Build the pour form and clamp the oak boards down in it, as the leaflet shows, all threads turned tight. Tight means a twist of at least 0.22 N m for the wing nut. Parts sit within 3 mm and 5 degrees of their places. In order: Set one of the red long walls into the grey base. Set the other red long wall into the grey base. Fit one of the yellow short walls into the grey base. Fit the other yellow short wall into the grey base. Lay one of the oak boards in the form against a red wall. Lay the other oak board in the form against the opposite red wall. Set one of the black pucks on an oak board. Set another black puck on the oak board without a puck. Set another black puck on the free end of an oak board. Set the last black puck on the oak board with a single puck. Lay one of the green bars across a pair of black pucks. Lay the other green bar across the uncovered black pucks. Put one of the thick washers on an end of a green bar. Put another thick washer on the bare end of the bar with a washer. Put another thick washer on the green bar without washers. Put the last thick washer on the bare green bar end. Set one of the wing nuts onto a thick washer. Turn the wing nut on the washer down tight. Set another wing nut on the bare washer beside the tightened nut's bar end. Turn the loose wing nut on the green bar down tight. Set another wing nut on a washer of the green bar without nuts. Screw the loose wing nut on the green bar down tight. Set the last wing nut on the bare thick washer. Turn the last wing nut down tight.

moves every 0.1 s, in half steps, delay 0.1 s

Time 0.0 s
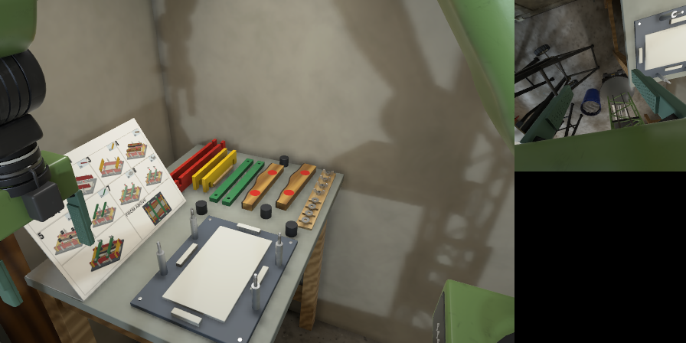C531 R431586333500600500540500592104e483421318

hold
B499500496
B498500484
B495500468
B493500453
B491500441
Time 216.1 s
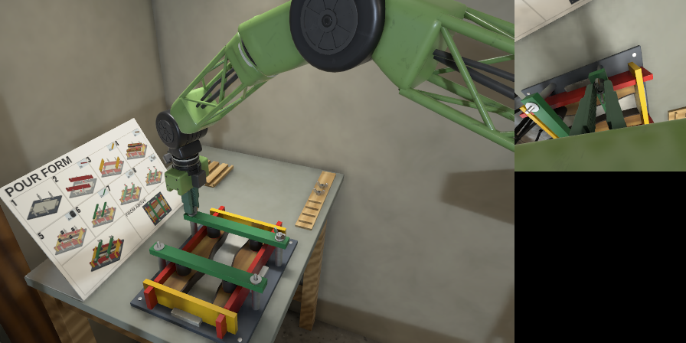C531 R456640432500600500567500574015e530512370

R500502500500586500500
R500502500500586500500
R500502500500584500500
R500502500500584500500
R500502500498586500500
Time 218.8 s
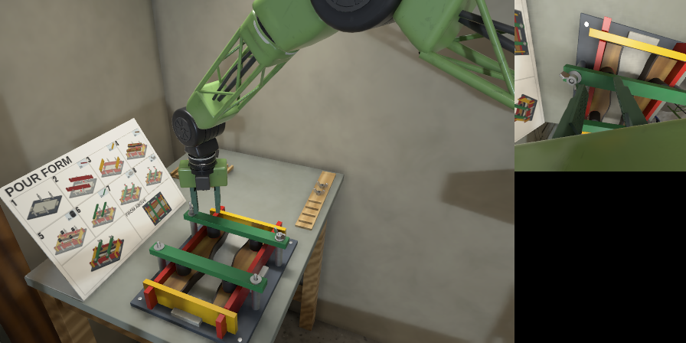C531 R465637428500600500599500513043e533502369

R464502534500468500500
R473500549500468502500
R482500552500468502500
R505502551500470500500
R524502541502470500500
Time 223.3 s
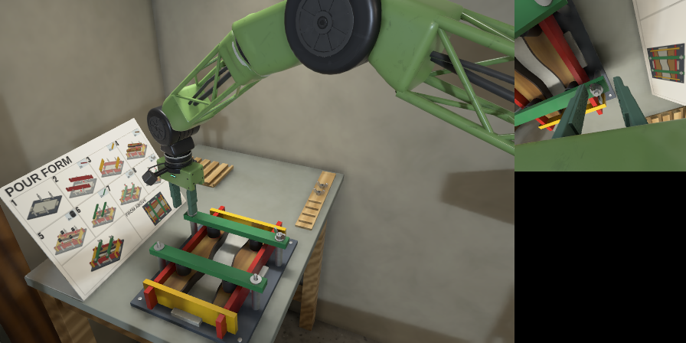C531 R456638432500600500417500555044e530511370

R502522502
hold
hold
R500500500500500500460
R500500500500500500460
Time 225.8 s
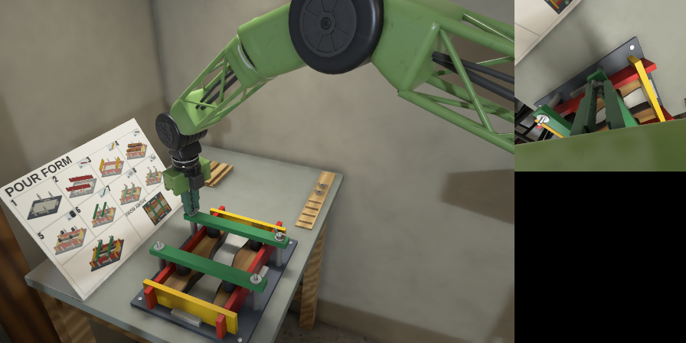C531 R456641433500600500574500567014e529513370

R500500498500550500500
R500500500498550500500
R500500500498548500500
R500500500500548500500
R500500500500550500500
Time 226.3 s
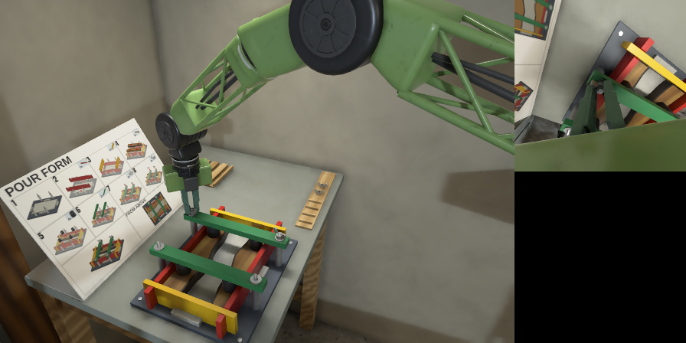C531 R456641432500600500597500526014e529513370

R500500500500548500500
R500500500500532500500
R500500500500492500500
hold
hold
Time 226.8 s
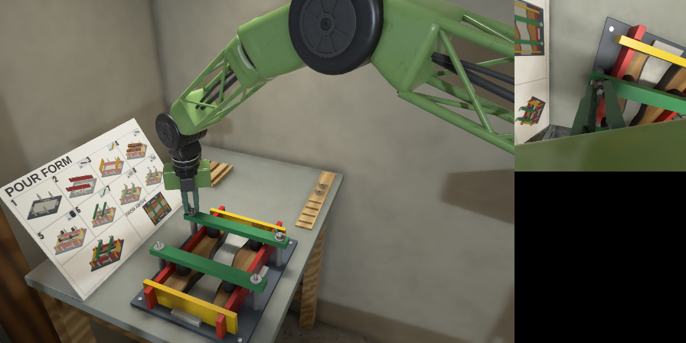C531 R456641432500600500599500517014e529513370

hold
hold
R500500500500498500514
hold
hold
hold
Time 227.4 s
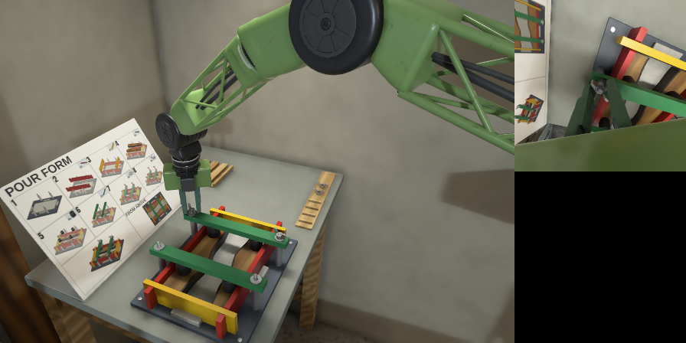C531 R456641433500600500598500518028e529513370

hold
hold
R500484500
R502462500
R508436505500498500500
R519422512500494500500
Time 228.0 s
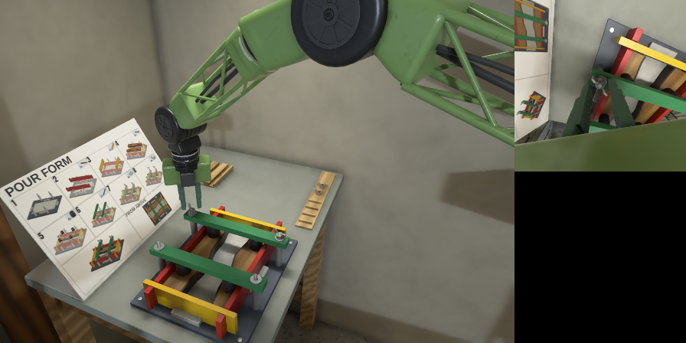C531 R457632433500600500598500519028e531508370

R545432531500488500500
R571458548500480500503
R588490560500474500500
R592510562500472500500
R592518562500474500500
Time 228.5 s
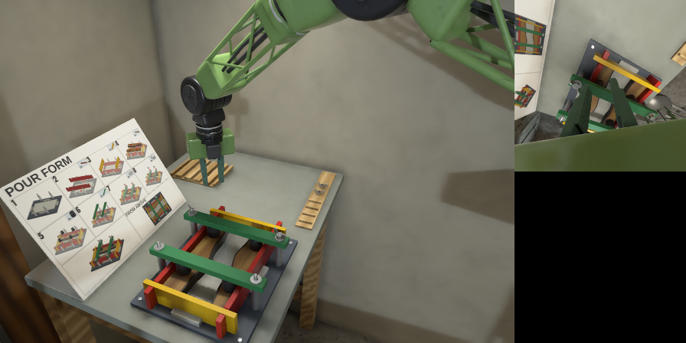C531 R475625445500600500593500537031e543497377

R594522562500474498500
R594522562500472498500
R594520560500472500500
R592520562500474500500
R592520562500474500500
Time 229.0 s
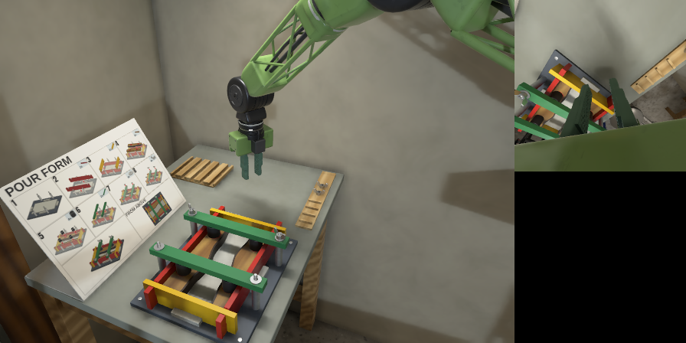C531 R502631463500600500580500560031e557497389

R592522562500474500500
R594520562500472500500
R594520562500472500500
R592520562500474500500
R592520562500474498500
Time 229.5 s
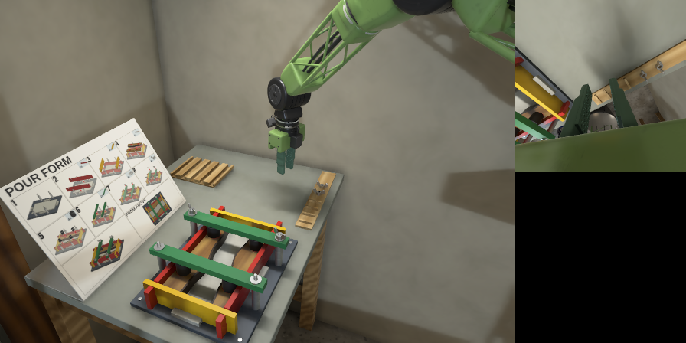C531 R527637480500600499562501578031e572501401

R594520562502474498500
R594522560500474500500
R590526560500474500500
R575544552500478500500
R556560538502482500500
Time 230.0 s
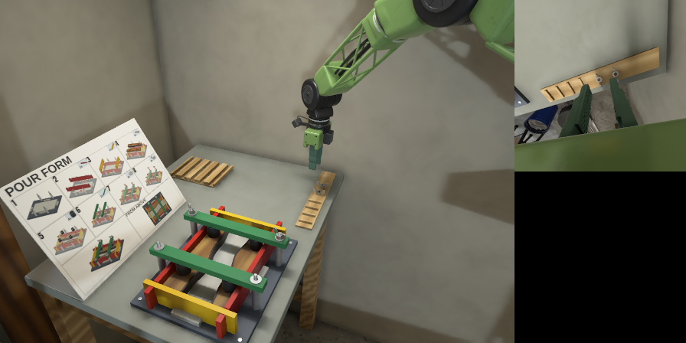C531 R548643494500600500544500590031e586508412

R532562522
R515544510500496500500
R502524500
hold
hold
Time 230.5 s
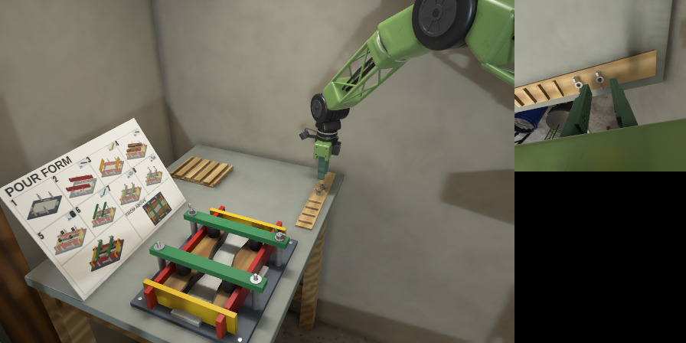C531 R553654497500600499540501592031e589516416

hold
hold
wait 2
R502512498502498500493
R504526496502494500500
R504536496500494500500
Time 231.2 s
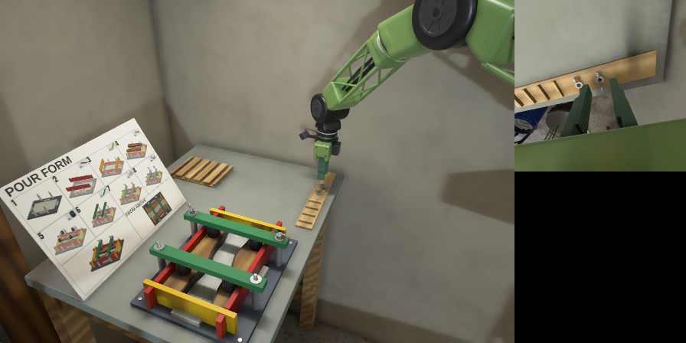C531 R553656496500600500538500592024e588517416

R502538498
R500536498
R500528498
R500516500
hold
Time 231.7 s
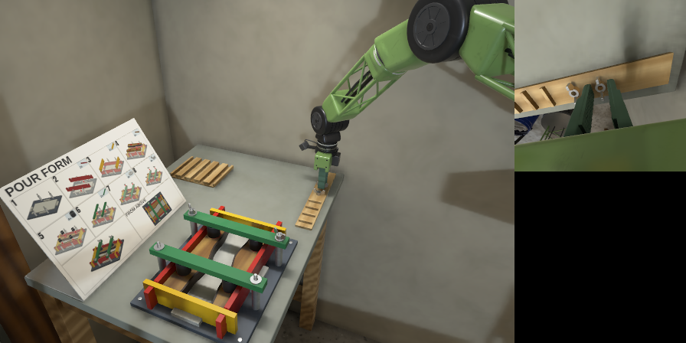C531 R553664496500600500537500593024e588523417

hold
R500500500500500500476
hold
hold
hold
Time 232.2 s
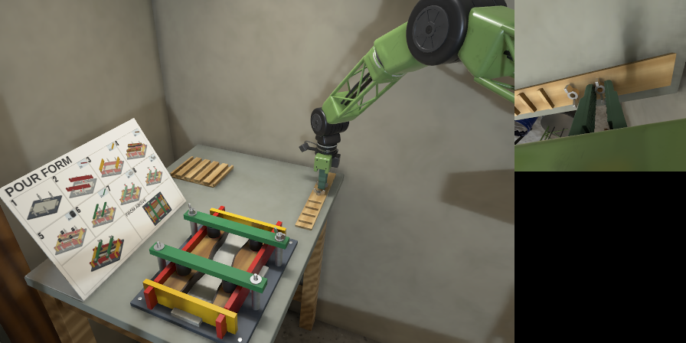C531 R553664496500600500537500593015e588523417

hold
hold
R500482500
R498462496
R494436483
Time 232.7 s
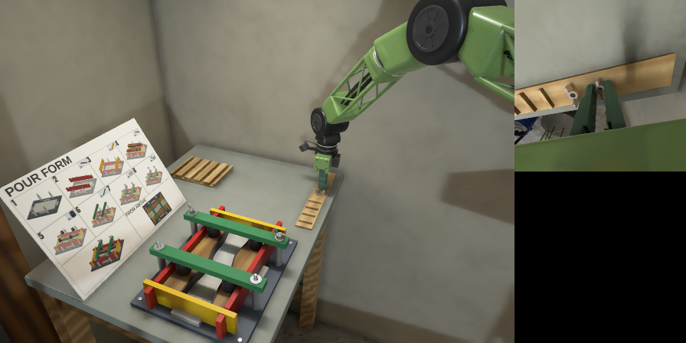C531 R553662496500600500537500593015e588520417

R485422468
R472426443
R462444420
R458462405
R454472401
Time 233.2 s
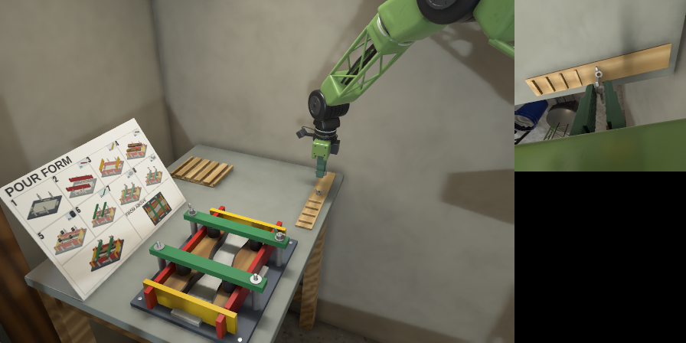C531 R546644479500600501537500593015e583499406

R455478399
R453480398498502500500
R453478398
R454478401
R454478401
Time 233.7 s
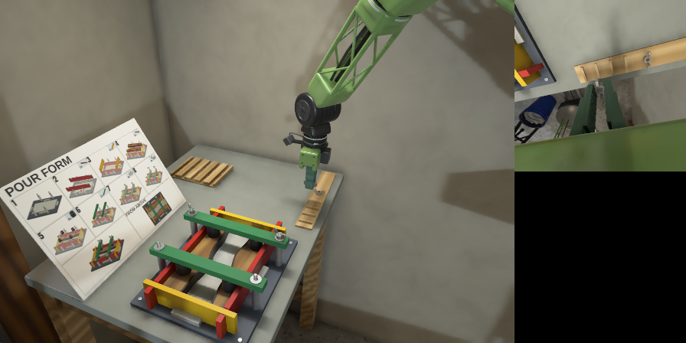C531 R534639455500600500538500593015e572484392

R454478401500502500500
R453480398
R453480398
R455480399
R454478401
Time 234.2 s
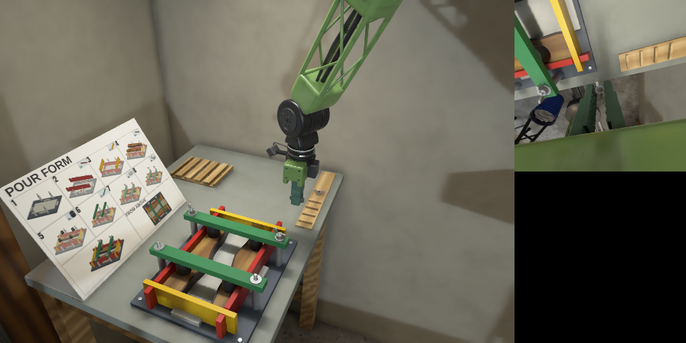C531 R521633425500600501539499592015e561472377

R455478399498502500500
R453478398
R453478398
R452478400
R454478401
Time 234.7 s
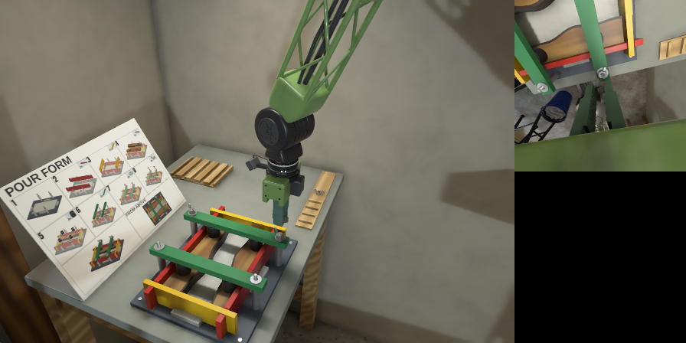C531 R510628401500600500539500592015e551464359

R454482401
R458494405500502500500
R463506418
R476522447
R488532479
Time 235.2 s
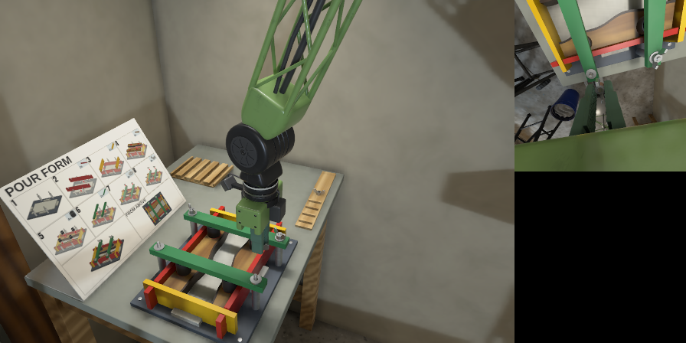C531 R498627376500600501540499591015e542461345

R498524496
hold
hold
hold
hold
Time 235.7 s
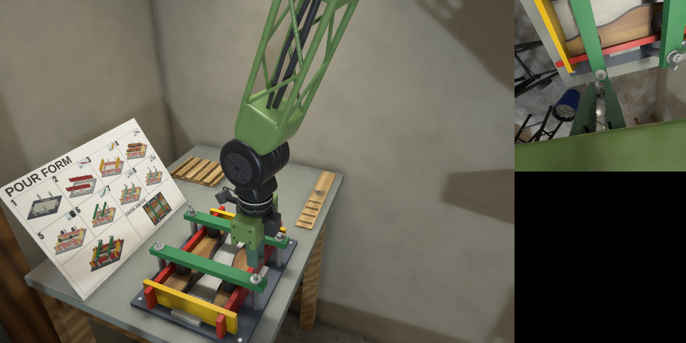C531 R498630376500600500540500591015e541463345

R500500500
hold
hold
R500514500
R500528500
R500536500
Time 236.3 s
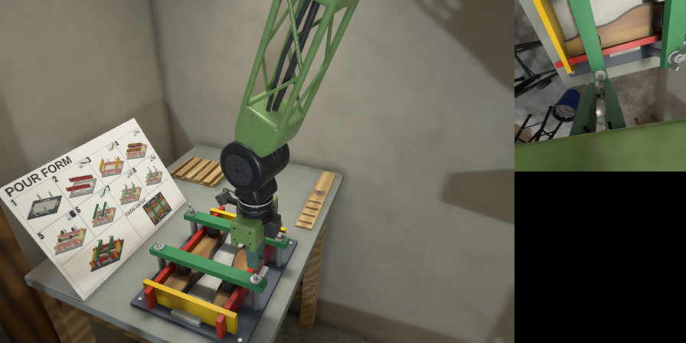C531 R498634376500600500540500591015e539465346

R500534500
R500528500
R500520500
R500510500
hold
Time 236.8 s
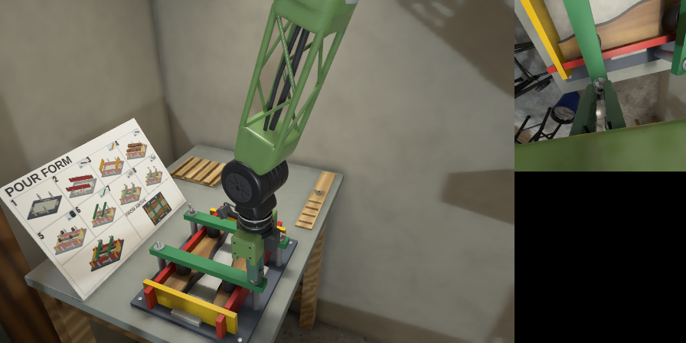C531 R498639376500600500540500591015e537470348

hold
hold
R500504500
R500510500500506500500
R500510500500532500500
R500504500500562500500
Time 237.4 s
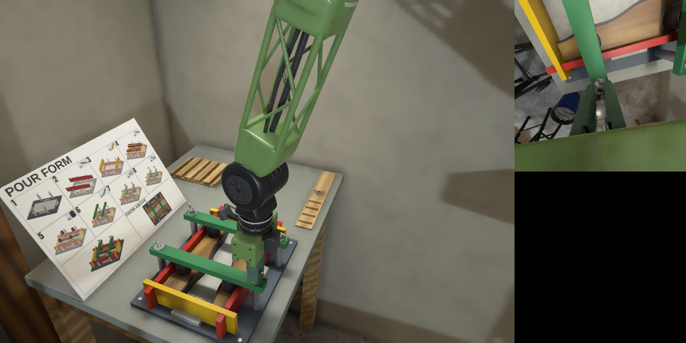C531 R498640376500600500549500587015e536471348

R500504500500578500500
R500504500500582500500
R498504500500582500500
R498504500500582500500
R498504500500584500500
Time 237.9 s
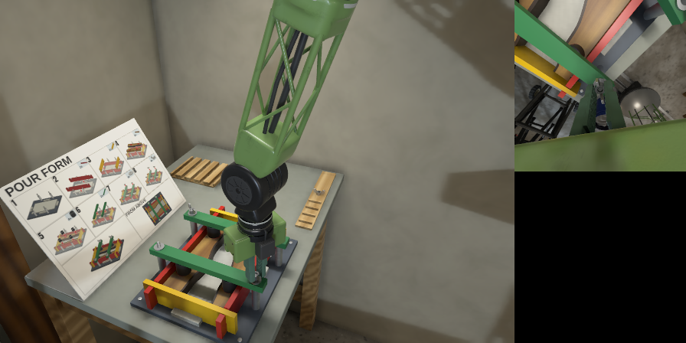C531 R498640376500600501592500540015e536471348

R498504500500586500500
R498504500500586500500
R498504500500586500529
R498504500500562500500
R500502500500528500500
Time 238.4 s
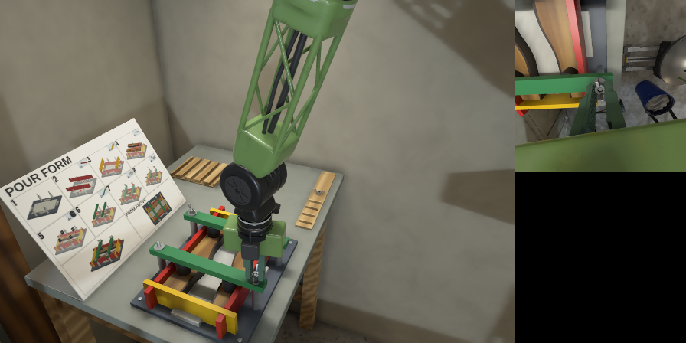C531 R498641376501600500593499462029e536472348

hold
hold
hold
R508488497
R518476498500498502500
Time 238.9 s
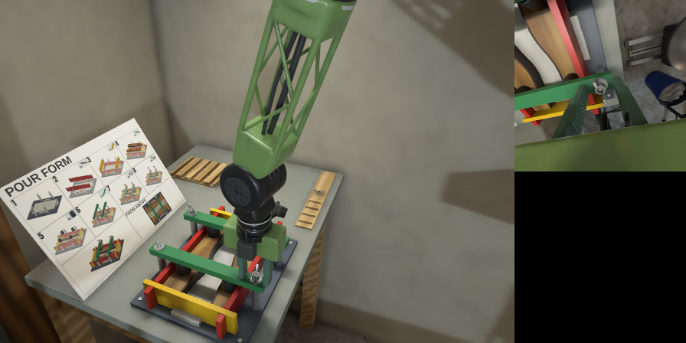C531 R498641376501600500591499460044e536471348

R522478516500486502500
R527492533500474500500
R537502528500470498500
R546500507500468500500
R536498482500468500500
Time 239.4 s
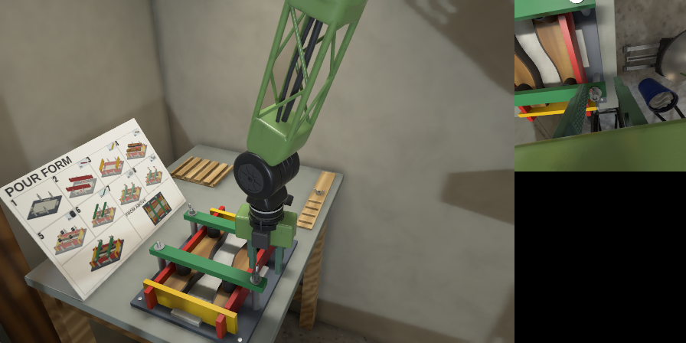C531 R506637380500600500597500477044e542467352

R522500468500468500500
R505500458500468498500
R494500459500468498500
R475500471498468500500
R459500490498468500500
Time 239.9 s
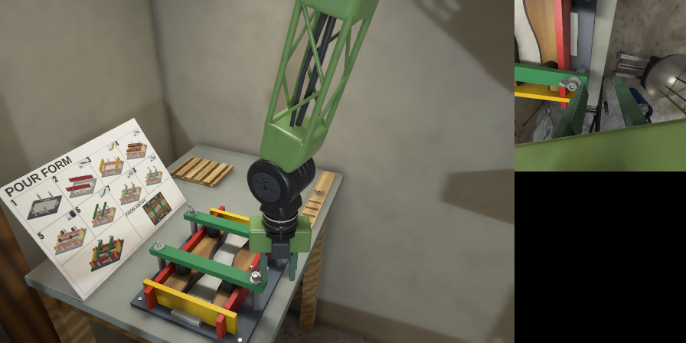C531 R507637371500600500600500509043e540465347

R456500515500468500500
R462500534500468500500
R473500549500468500500
R482500552500468502500
R503502551500468502500
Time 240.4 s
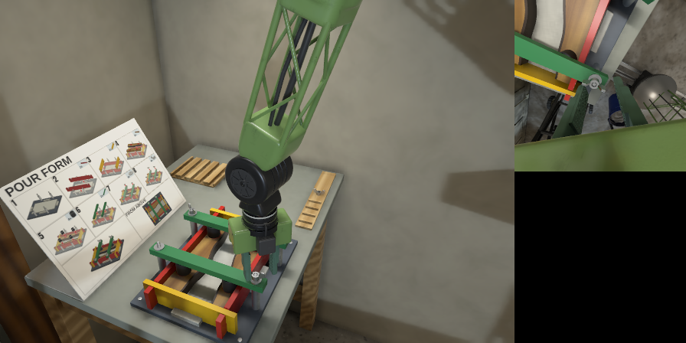C531 R499637378501600500594499535044e539469350

R526500543500468500500
R536500520502468500500
R538500498502468500500
R536500480500468500500
R527500473500468500500
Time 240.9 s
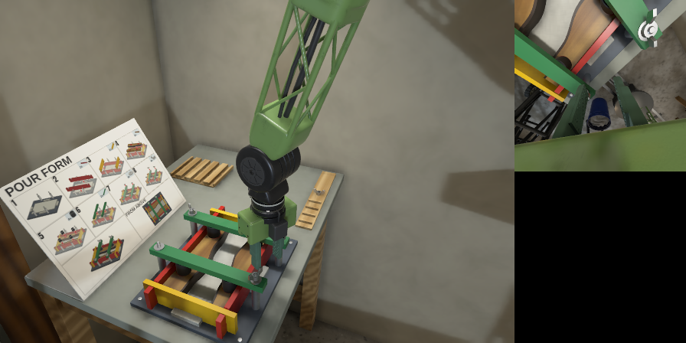C531 R506637384500600500579500561044e543468354

R506500462500468498500
R484500460500468498500
R463500474500468500500
R452500493500468500500
R447500510500468500500
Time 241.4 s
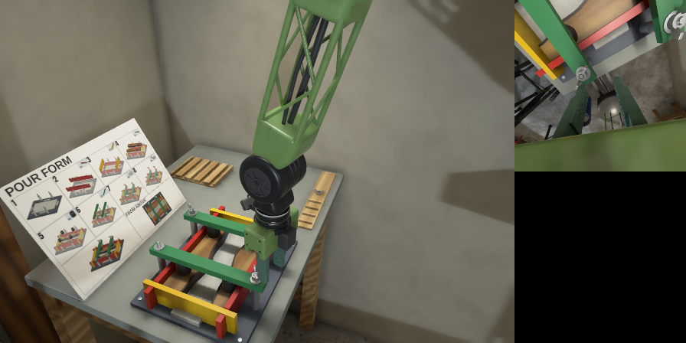C531 R504637377500600500558500582044e539468349

R451500523498468500500
R466500537498470502500
R483500546500470502500
R505500543502468500500
R523500533502468500500
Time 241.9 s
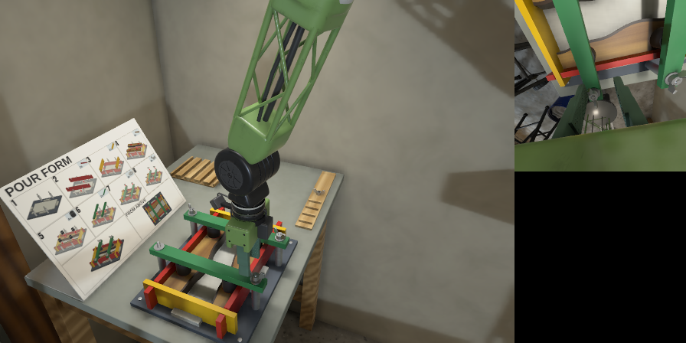C531 R495637384500600500531500595044e539472352

R535500516500468500500
R538500502500468500500
R532500483500468500500
R522500466500468500500
R499500458500468500500
